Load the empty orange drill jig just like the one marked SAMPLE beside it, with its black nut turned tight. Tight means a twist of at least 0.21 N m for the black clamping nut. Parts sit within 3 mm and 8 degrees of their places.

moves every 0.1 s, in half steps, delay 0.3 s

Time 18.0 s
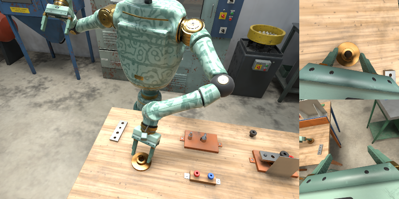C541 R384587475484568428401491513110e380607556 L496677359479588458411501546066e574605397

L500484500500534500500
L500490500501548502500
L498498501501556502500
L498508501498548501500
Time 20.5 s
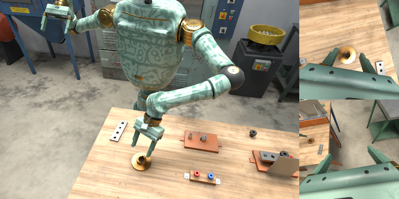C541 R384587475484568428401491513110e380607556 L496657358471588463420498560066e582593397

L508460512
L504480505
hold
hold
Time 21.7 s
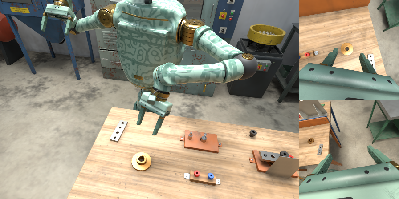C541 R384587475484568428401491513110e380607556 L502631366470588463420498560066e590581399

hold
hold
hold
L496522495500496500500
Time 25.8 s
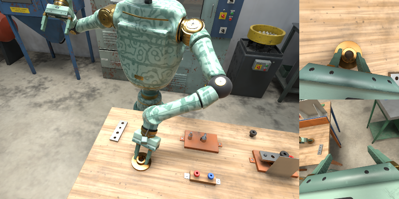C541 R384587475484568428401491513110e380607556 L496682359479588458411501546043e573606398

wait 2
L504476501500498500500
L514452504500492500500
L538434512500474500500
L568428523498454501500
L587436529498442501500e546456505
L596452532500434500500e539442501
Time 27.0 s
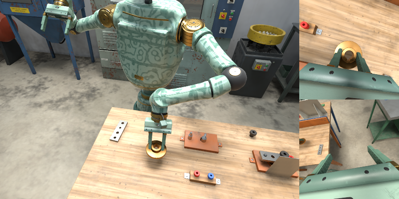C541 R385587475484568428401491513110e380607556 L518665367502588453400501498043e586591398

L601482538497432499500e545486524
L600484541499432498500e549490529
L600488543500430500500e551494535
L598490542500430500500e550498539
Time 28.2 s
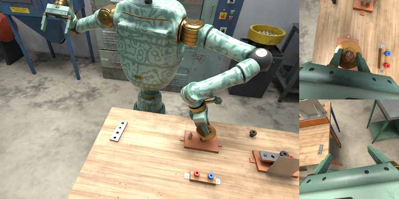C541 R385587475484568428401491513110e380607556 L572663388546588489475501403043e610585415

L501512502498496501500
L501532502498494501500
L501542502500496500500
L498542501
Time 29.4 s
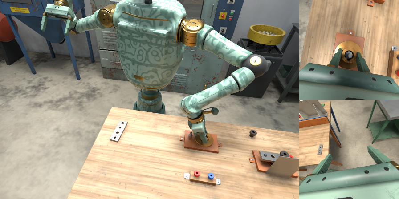C541 R385587475484568429401491513110e380607556 L573678388546588490478500402043e606591411

hold
L501502502500500500515
L501500502
hold
hold
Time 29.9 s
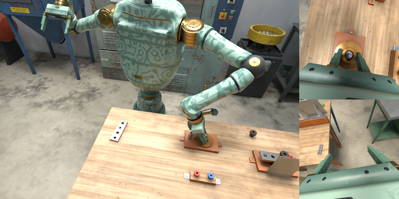C541 R385587475484568428401491513110e380607556 L573678388546588490479500402043e606591411

hold
hold
L500482500
L500466500
L500460500
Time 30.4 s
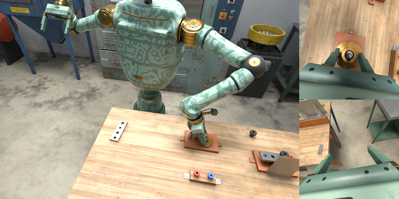C541 R384587475484568428401491513110e380607556 L573678389546588490479500402058e606591411

L498460501
L490460501500506500500
L473464503500514500500
L443474506500526500500
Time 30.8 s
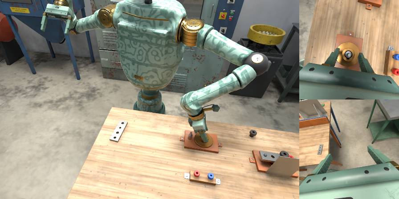C541 R385587475484568428401491513110e380607556 L572670389546588490478500402058e608588413

L412486510500538500503e443502452
L400494510500544500500
L398498511500546500500e422504447
L398500513500546500500e412498449
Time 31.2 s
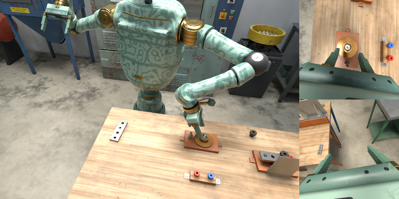C541 R385587476484568428401491514110e380607556 L560665390543588481460500408061e602587408

L397500514500546500500e407494453
L395502514500546500500e403498460
L397504514503546501504e409500471
L394506512503546501500e405492477
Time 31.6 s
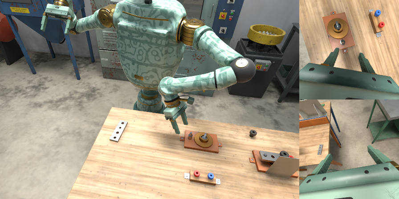C541 R385587475484568429401491514110e380607556 L537665392534588467431500428061e583587396

L397508514501546502500e403488484
L397508514501546502500
L397508514501546502500
L395512516501546502500e416500502
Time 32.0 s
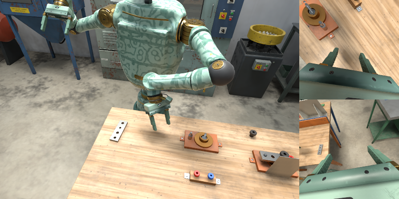C541 R385587475484568429401491514110e381607556 L514666395521588458410501457065e561586391

L395516516501546502500e413494508
L397518515500544500500
L400522517501544502500
L405530515501542502500
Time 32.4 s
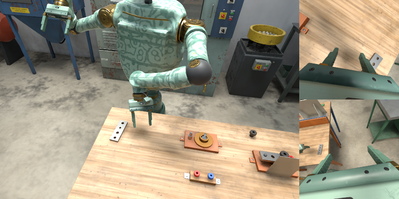C541 R384587475484568429401491514110e380607556 L490669399505588454400501490065e542586391

L417536512501538502500
L442538510501526502500
L472532506501512502500
L492518501
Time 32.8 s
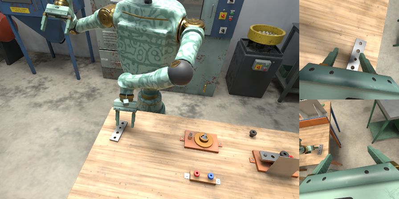C541 R384587475484568429401491514110e380607556 L470676402491589454402501522065e529591395

hold
hold
hold
L499510498500502500500
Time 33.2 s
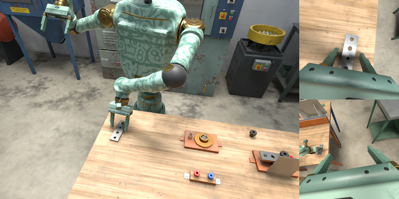C541 R385587475484568428401491513110e380607556 L466680403488589455404500527065e526594397

L499520496
L499522498
L500520500
hold
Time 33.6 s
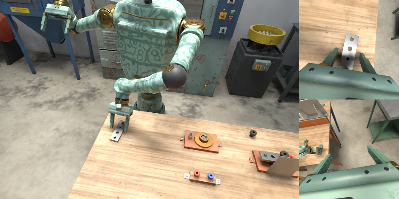C541 R384587475484568428401491513110e381607556 L465682402487589455404500528065e527596397

L500502500
L500500500
L500500500500500500460
L500500500500500500460
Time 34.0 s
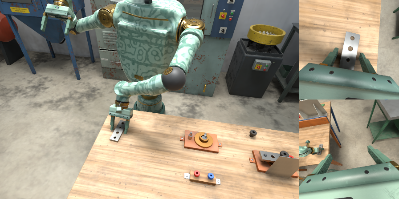C541 R384587475484568428401491513110e381607556 L465685402487589455404500528065e526598398

L500498500500500500460
L500498500500500500490
L500498500500500500490
L500498500500500500490
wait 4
L496482489
L494464472500502500500
L506450451500512500500e531454480
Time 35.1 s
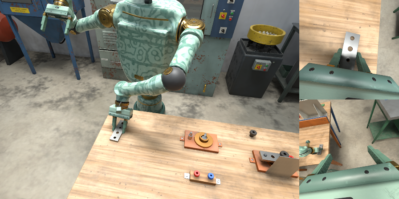C541 R384587475484568428401491513110e381607556 L465685402487589455404500528044e526598398

L525442438498522501500
L551446441498530501500
L574458457500536500500
L589466470500540500500
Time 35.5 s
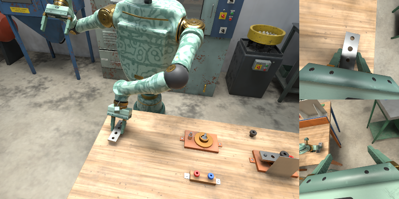C541 R384587475484568428401491513110e381607556 L466677394484589456406500534044e534589394

L595472481500540500500e627462499
L598476488500540500500
L598480495500540500500e635488528
L601484498500540500500e641506545
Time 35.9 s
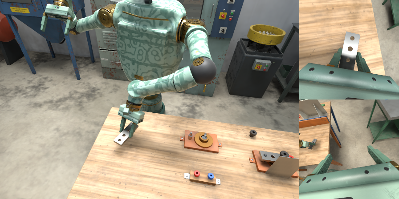C541 R384587475484568428401491513110e381607556 L483669385473589463420500560044e561581391

L602486500500540500500e636512560
L601488502500538500500e623514571
L601488502500538500500e614512580
L602490506500538500500e596512585
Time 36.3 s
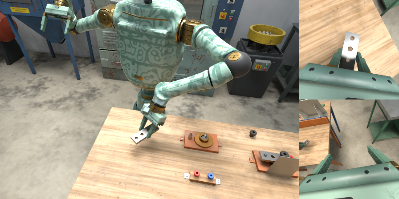C541 R384587475484568428401491513110e381607556 L504665384462589473442500581044e591580400

L602492506499538498500e581508584
L605494507499538498500
L605496509500538500500
L603496510500538500500
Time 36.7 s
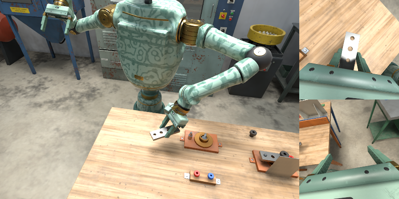C541 R385587475484568428401491513110e380607556 L527663385456589485468500595044e613582418

L602496512500536500500
L600500513502536499500
L589504513502532499500
L563512509502522499500
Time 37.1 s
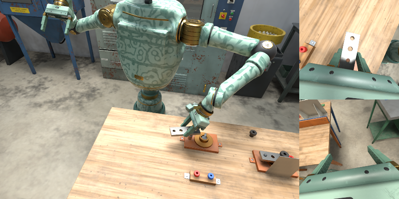C541 R385587475484568428401491513110e380607556 L550662387454589498497501600044e624583434

L531518504501510497500
L511514500
hold
L501498502500500500500
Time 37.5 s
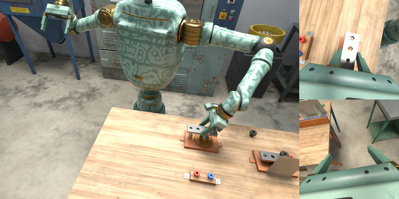C541 R385587475484568428401491513110e380607556 L566664389454589507517501599044e626583439

hold
hold
L499500503501500502500
L498504505
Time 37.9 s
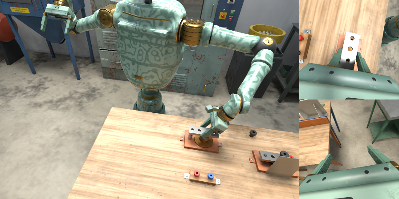C541 R385587475484568428401491513110e380607556 L567666389455589508518501598044e626583438

L499506504
L501506502
L500510500
L500512500
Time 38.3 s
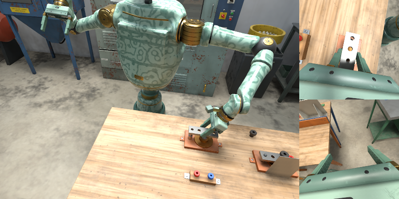C541 R385587475484568428401491513110e380607556 L566667390454589508518500598044e626583438

L500508500
L501500502
hold
hold
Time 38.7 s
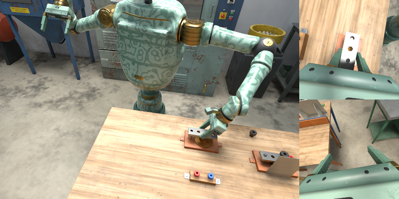C541 R385587475484568429401491513110e380607556 L566670390454589508518500598044e625583436

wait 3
L499496503
hold
hold
L499506503
L499516503
L501518502
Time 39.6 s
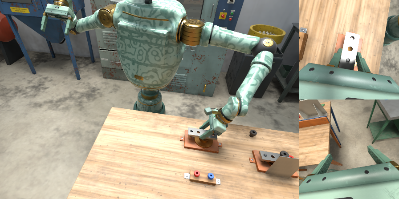C541 R385587475484568428401491513110e380607556 L566670390454589508517501598044e625583437

L499516503
L499508503
hold
hold
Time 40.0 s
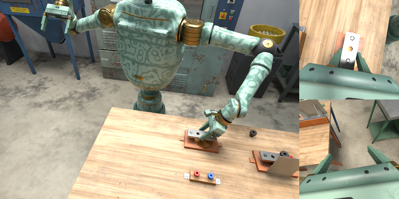C541 R385587475484568429401491513110e380607556 L566674390454589508517501598044e624583434

L499502503500502500514
L499500503
hold
hold
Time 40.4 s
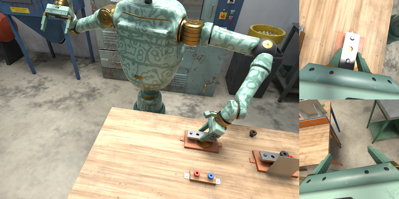C541 R385587475484568428401491513110e380607556 L566675390454589508517500599048e624583434

hold
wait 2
L500480500
L499462498
L497454492500494500500
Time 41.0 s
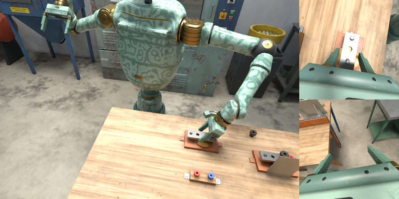C541 R385587475484568428401491513110e380607556 L566675390454589508518501598058e624583434

L495456480500486500494
L484466450501464502500
L475478418501444502495
L471488402500434500500
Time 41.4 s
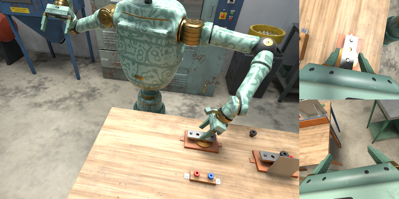C541 R385587476484568428401491513110e380607556 L566667389454589506514501599057e626582438

L471498402500430500496
L471506402500430500500
L473512399498430501500
L476524402498430501500e450502431
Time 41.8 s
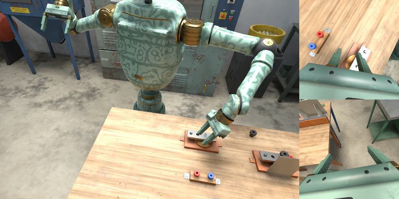C541 R385587475484568428401491513110e380607556 L560663371455588487472500596042e622582430

L479534412498436501500
L484536438497454499500
L493536469497474499500
L500522487
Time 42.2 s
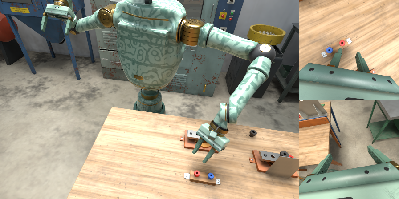C541 R385587475484568428401491514110e381607556 L555667349467588466428499569042e611583415

L501508497
L500500500500500500500
hold
hold
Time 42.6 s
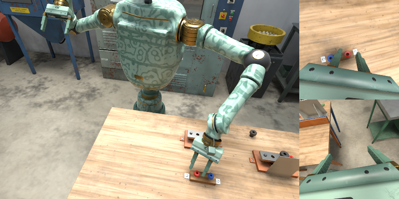C541 R385587475484568428401491513110e381607556 L553673343473588460417500556042e606585411

L502510499499500498500
L501520497
L501524497
L502520499
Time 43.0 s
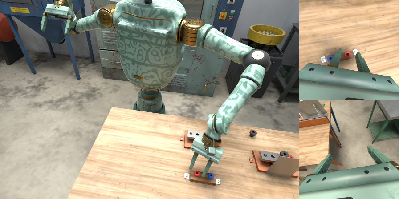C541 R384587475484568428401491513110e381607556 L553673343473588460417500556042e606585411

L501510502
hold
hold
L500500500500500500460
